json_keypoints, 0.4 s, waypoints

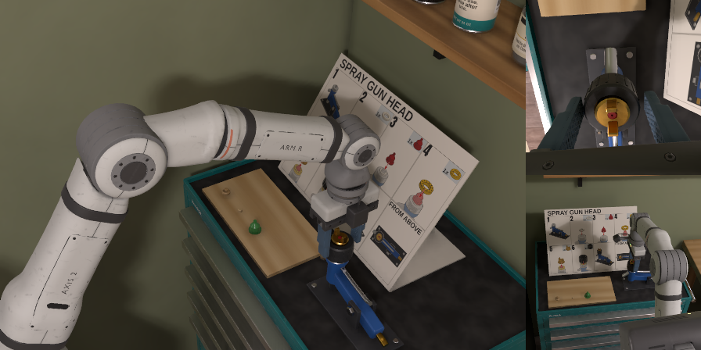R 600 -156 131, 1 0 -100, 98 -20 1, 60. Camera -67 -661 980, 52 56 -65, 73 -68 1
{"arm": {"points": [598.9, -156.2, 251.2, 560.4, -148.4, 131.0, 638.8, -164.3, 131.4]}}

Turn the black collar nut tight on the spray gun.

{"arm": {"points": [598.7, -156.0, 251.8, 568.0, -150.0, 131.6, 630.8, -162.4, 132.0]}}
